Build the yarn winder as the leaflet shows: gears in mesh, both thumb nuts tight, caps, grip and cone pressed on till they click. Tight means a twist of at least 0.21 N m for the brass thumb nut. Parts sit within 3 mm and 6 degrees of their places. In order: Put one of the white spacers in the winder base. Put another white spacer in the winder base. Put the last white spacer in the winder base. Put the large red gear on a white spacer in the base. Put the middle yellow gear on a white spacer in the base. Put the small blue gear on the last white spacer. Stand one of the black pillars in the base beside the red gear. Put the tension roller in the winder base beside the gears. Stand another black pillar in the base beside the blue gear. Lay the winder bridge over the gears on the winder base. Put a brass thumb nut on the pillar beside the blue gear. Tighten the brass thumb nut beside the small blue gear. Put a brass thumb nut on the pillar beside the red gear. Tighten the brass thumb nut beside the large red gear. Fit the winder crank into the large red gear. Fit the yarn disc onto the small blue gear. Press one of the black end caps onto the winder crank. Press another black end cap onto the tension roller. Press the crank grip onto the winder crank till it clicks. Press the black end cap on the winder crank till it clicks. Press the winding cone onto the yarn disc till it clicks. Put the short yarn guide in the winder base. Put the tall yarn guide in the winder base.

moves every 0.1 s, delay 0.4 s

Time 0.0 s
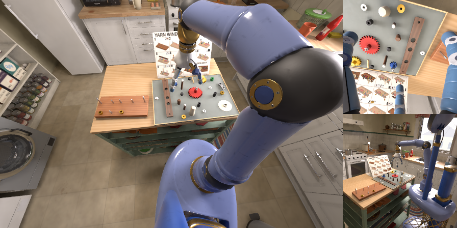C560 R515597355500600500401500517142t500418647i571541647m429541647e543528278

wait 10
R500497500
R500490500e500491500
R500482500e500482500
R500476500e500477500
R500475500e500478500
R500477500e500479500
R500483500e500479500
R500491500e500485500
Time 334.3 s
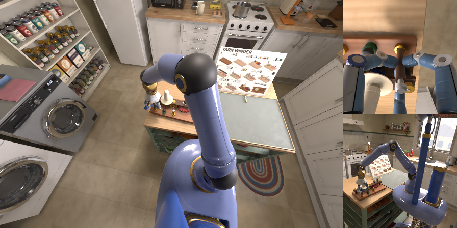C560 R474655355499600502429498570009t500488632i511506632m489506632e516545303

R500500500
R500501500
R500504500
R500507500
hold
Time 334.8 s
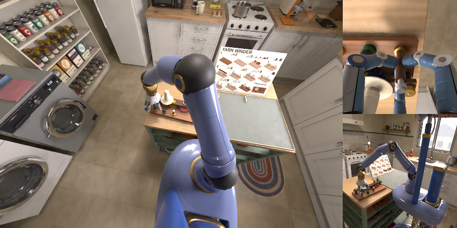C560 R474658355499600502429498570009t500488632i511506632m489506632e515545304

R500502500t500511492i483491486m517491486
Rt500504497i493497496m507497496
Rt500499500i500500501m500500501
Rt500498500i501501500m499501500
Rt500498500i502501500m498501500
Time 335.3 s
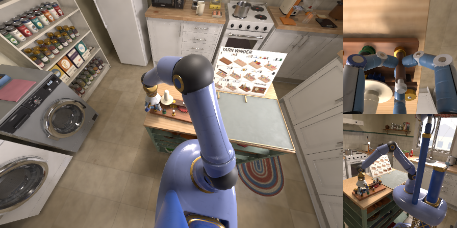C560 R474660355499600502429498570009t500488632i511506632m489506632e515546305

Rt500498499i502501499m498501499
Rt500496500i503502500m497502500
Rt500497500m497502500
hold
Rt500499500
Rt500499501
hold
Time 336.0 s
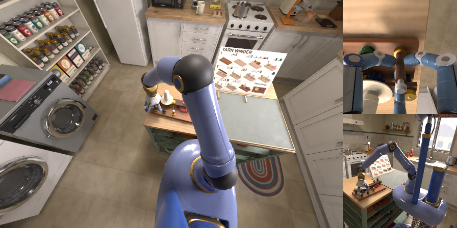C560 R474660355499600502429498570017t500484632i515508632m486508632e515546305

hold
R501491500
R501480500
R500465499
R501453499t500497500i502501500m498502500
R508446494t500492500i507504500m493504500
R517445488t500487501i512507501m488507501
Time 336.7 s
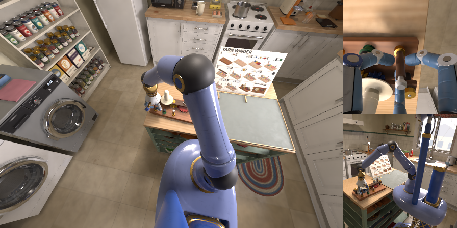C560 R474659355499600502429498570020t500482633i516509632m484509632e515546304

R528452480499500499500t500486505i515509507m485508507
R535460473498500499500t500484512i515508513m485508513
R538465471t500484511i513507510m488507510
R536469473498500499500t500483507i516509507m484509507
R527477480t500481503i516510503m484510503
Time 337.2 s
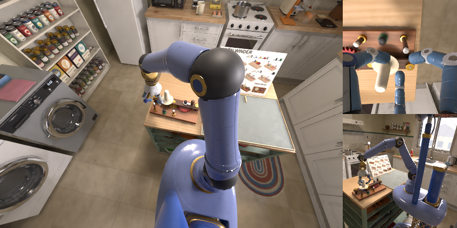C560 R478633352499600503429497570040t500472633i524514633m476514633e523536293

R518484486t500480501i517510502m482511502
R510492493t500481500i516509500m483510500
Rt500483500i516509500m484509500
Ri512507499m488507499
Rt500492500
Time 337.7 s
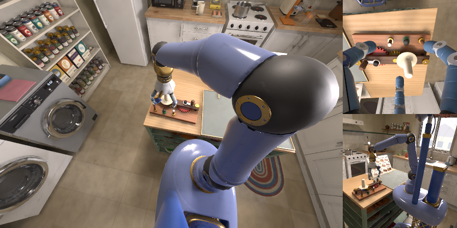C560 R495617339499600501429499570095t500444647i548528647m452528647e535527274

Rm498501500
hold
Rt500501500
Rt500501500
hold
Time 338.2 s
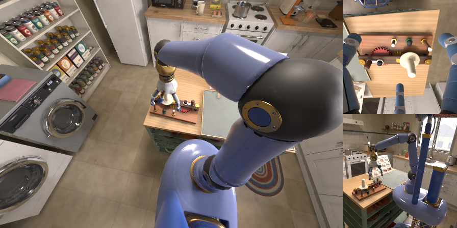C560 R496616338500600500429500570139t500422647i567539646m433539646e537527272

hold
hold
hold
hold
hold
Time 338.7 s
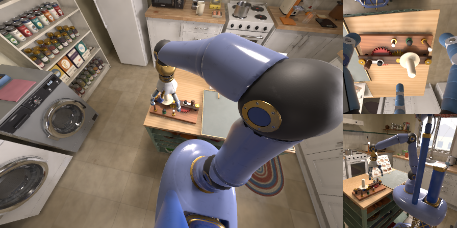C560 R496616338500600500429500570140t500422647i567539646m433539647e537527272

hold
hold
hold
hold
hold
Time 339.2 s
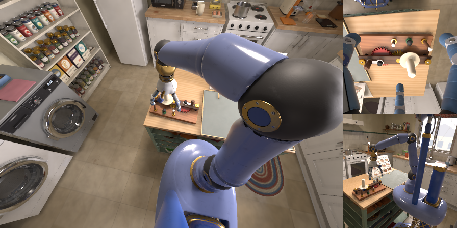C560 R496616338500600500429500570140t500422647i567539646m433539647e537527272

done
